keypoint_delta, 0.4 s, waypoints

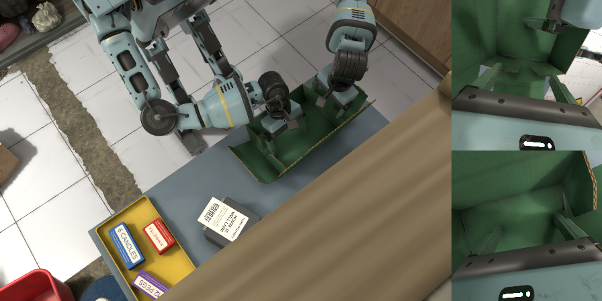R 129 1116 526, 26 90 -34, -79 0 -61, 107. L 240 1045 621, -7 99 11, -60 -13 79, 99. Base. Camera 1914, -5 91 41, 100 6 0

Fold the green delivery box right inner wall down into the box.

R502515499493503499499501506 L498519505526514464498490500 B501500500
